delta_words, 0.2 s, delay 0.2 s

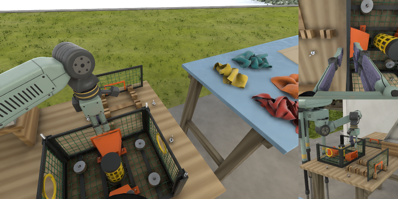R -167 407 300, 2 100 1, 39 0 -92, 24. Base. Head -24 44. Camera 551, 0 69 72, 100 0 0

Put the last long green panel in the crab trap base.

R left 1 up 44 away 25 tipaway 0 open 12 E499500
